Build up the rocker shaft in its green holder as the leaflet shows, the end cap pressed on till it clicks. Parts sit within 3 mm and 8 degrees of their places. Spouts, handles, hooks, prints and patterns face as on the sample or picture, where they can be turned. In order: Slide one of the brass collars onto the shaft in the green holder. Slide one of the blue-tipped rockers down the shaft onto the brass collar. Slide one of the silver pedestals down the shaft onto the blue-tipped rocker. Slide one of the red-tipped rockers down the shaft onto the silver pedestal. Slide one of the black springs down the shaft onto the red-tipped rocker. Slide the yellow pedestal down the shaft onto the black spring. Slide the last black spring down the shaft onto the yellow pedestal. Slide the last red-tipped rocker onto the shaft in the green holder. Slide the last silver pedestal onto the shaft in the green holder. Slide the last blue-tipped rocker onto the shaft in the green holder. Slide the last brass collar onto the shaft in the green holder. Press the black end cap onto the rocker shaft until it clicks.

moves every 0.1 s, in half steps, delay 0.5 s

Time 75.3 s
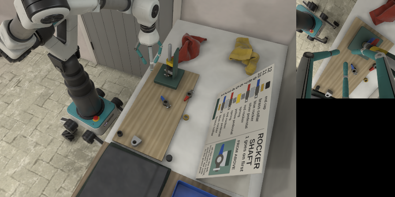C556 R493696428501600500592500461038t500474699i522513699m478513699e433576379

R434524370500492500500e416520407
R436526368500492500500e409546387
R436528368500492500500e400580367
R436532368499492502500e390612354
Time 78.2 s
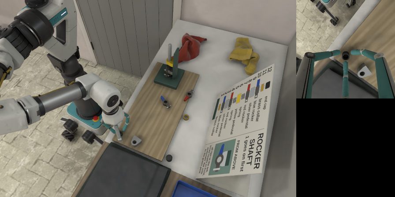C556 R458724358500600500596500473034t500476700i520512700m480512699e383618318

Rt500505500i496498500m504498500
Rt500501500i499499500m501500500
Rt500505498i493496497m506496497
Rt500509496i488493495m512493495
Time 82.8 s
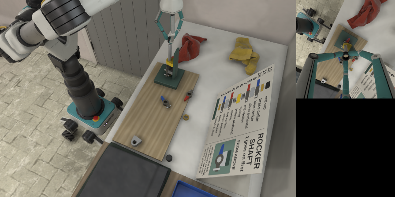C556 R516664437500600500590500457017t500486699i513508699m487508699e443588381

R499580504e517528496
R499592504i485493494m513491495e519534495
R499592504e519536495
R500576503
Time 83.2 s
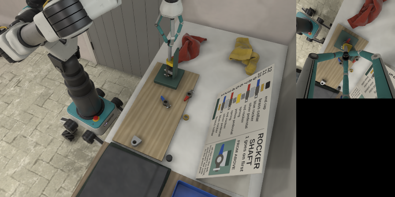C556 R516669436500600500590500457017t500486699i513508699m487508699e444589380

R500552503
R497530503
R497516503t500507498i490494497m511495497
Rt500502499i497498499m504498499
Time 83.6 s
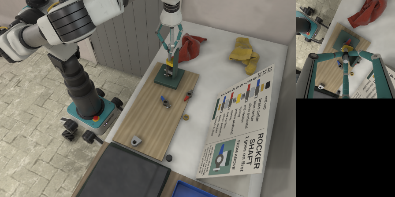C556 R516680436500600500590500457017t500486699i513508699m486508699e446593379

Rt500499500i501500500m499500500
R500500503t500498500i501501500m499500500
Rt500498500i501501500m498501500
Rt500498500i501501500
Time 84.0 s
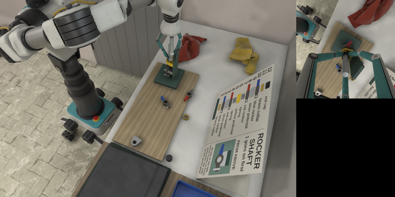C556 R516690437500600500590500457017t500486699i512508699m486507699e448597378

Rt500494500i505503500m496503500
Rt500494500
Ri504502500
Ri502500500
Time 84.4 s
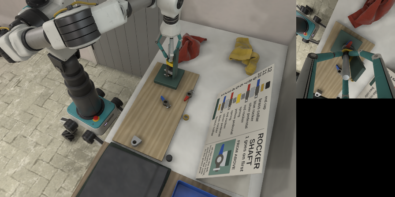C556 R516691437500600500590500457021t500484699i514509699m484508699e448597378

Rt500499500m499501500
Ri501500500
hold
hold
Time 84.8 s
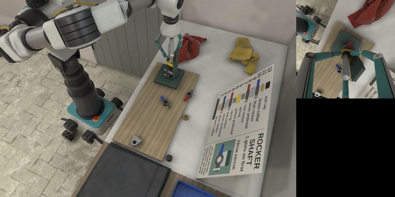C556 R516691437500600500590500457031t500478699i518512699m481511699e448597378

R493488505t500498501i502501500m498501500
R485480508
R463476519m499501500
R444478529
R438478534
R441474534499502502500e482468503
R460452526499508502500e479462509
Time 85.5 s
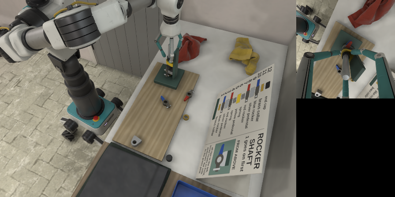C556 R516691437500600500590500457037t500475700i521513699m478512700e448597378

R480424520499516502500
R508396506500528500500
R532382493500538500500
R551392470500544500500
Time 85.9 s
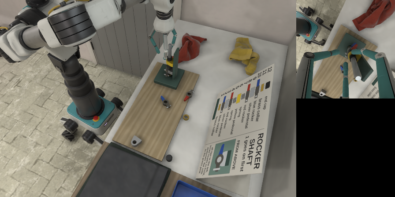C556 R509687440500600500590500457039t500474700i522513699m478513700e446594377

R564414452500546500500e497486519
R572448433500548500500e505500512
R578478419500550500500e514512509
R579510412500552500500
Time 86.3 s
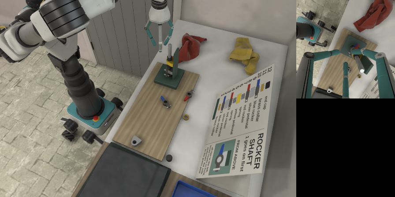C556 R506676442500600500586500449039t500474700i522513699m478513700e442587379

R577538411500554500500
R571562416498554499500
R564582423498554499500
R555598434498554499500e531552500
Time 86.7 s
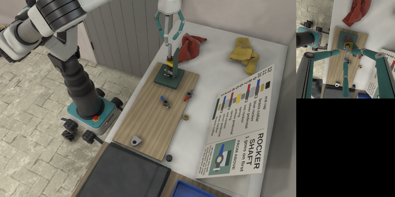C556 R516664435500600500572500430039t500474700i522513699m478513700e441584381

R545612446498554499500
R537622456498554499500
R530630465498554499500
R524636468498552499500e531568500
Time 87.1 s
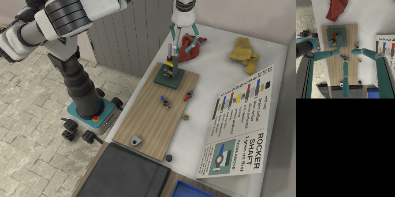C556 R527669422500600501549501413039t500474700i522513699m478513700e444589381

R520640473498550499500e530568504
R515636479498542499500e530568507
R512626486498532499500e528566507
R506602492498520499500
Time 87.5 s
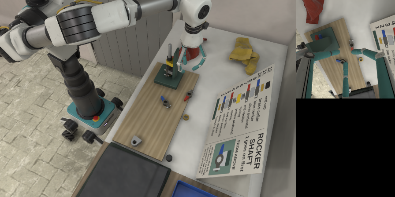C556 R534686413500600501523501403039t500474700i522513699m478513700e449597381

R504576495
R501544498
hold
hold
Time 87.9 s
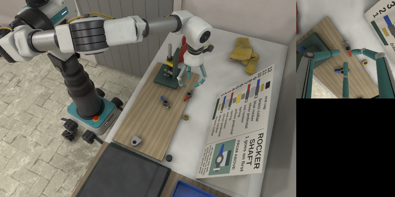C556 R538707408500600500498500400039t500474700i522513699m478513700e453607381

hold
hold
hold
R497508503
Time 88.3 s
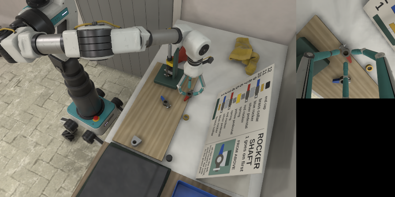C556 R539719407500600500491500400039t500474700i522513699m478513700e456614381

R496516505500502500500e505524494
R498524506e503532490
R498526506e503536487
R499520504
R497516503
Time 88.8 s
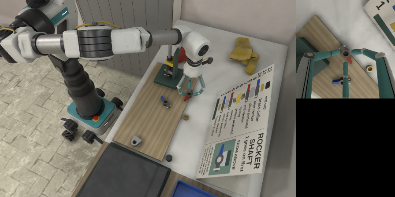C556 R539720407500600500491500400039t500474700i522513699m478513700e456614381

hold
R499504502
hold
Rt500504500i498499500m503498500
